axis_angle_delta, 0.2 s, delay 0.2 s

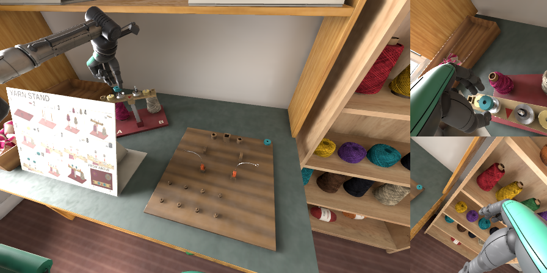R 352 -371 435, 0 0 -100, 100 0 0, 96, tips 15 -12 123, 21 106 124, 4 106 125, -13 107 122, -28 104 102. L 623 478 232, 0 0 -100, -38 -92 0, 37, tips 15 -21 124, 24 -73 125, 6 -74 125, -10 -41 65, -21 -39 59. Base. Head 12 39. Camera 126 18 509, 70 17 -70, 21 -98 -2

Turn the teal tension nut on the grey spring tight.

right position: 0.0 0.0 0.0; thumb: 0.0 0.0 0.0; index: 0.0 0.0 0.0; ring: 0.0 0.0 0.0
left position: 0.0 0.0 -1.5; rotation: 0.34 0.22 -0.91 0.2; gripper: 3.1; thumb: 0.0 -0.5 0.0; index: 0.0 0.6 0.0; middle: 0.0 0.6 0.0; ring: 0.0 0.0 0.1; little: 0.0 0.0 0.0
base: 0.0 0.0 0.0
head: 0.1 0.0
